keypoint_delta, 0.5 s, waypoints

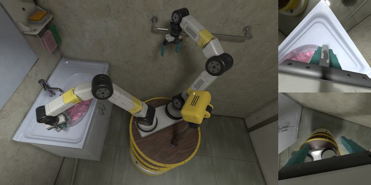R 255 655 806, 0 100 0, 91 0 41, 110. L -487 960 342, -6 99 9, -86 0 -51, 24. Camera 1978, 4 83 56, 100 -5 0

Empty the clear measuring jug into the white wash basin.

R500500500 L433487542528502503492502465
